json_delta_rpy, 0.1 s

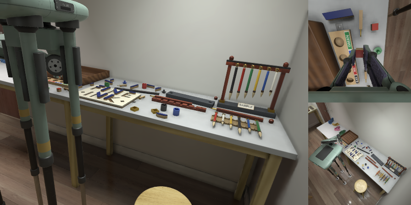R 505 195 895, 0 0 -100, -93 38 0, 20. Base. Camera -710 -598 1243, 93 8 -36, 12 -99 8

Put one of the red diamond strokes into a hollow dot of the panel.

{"arm": {"position": {"x": 4.9, "y": -17.2, "z": 4.9}, "rotation": {"roll": 0.0, "pitch": -0.1, "yaw": -3.9}, "grip": 0.00}}
